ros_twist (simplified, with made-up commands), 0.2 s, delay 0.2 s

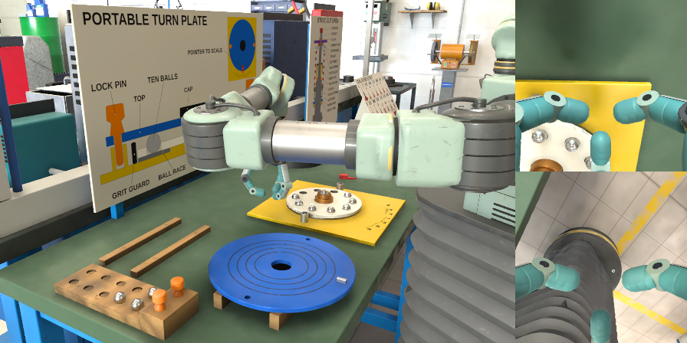R 342 -314 169, 0 0 -100, -83 -56 0, 40, tips 0 -28 133, 24 14 133, -24 13 133. L 493 246 61, 0 -1 -100, 48 87 0, 24, tips 0 20 133, 17 -10 133, -17 -10 133. Base. Camera -299 743 424, 82 -48 -31, -50 -87 1

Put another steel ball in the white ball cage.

right_twist: {linear: {x: 0.000, y: 0.000, z: 0.000}, angular: {x: 0.00, y: 0.00, z: 0.00}}
right_gripper: {position: 0.040}
right_thumb: {thumb_x: 0.000, thumb_y: 0.000, thumb_z: 0.000}
right_index: {index_x: 0.000, index_y: 0.000, index_z: 0.000}
right_middle: {middle_x: 0.000, middle_y: 0.000, middle_z: 0.000}
left_twist: {linear: {x: -0.089, y: 0.207, z: 0.000}, angular: {x: -0.02, y: 0.01, z: -0.07}}
left_gripper: {position: 0.024}
left_thumb: {thumb_x: 0.000, thumb_y: 0.000, thumb_z: 0.000}
left_index: {index_x: 0.000, index_y: 0.000, index_z: 0.000}
left_middle: {middle_x: 0.000, middle_y: 0.000, middle_z: 0.000}
cmd_vel: {linear: {x: 0.000, y: 0.000}, angular: {z: 0.00}}
